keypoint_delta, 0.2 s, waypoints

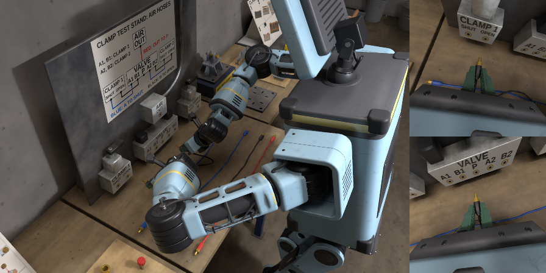R -70 982 1031, -53 76 38, 59 1 81, 14. L -178 982 851, -57 75 33, 49 -1 87, 14. Base. Camera 1082, 1 67 75, 100 -1 0

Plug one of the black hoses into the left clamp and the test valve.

R477517503500498499481498479 L482515512500500496511500522 B500500500
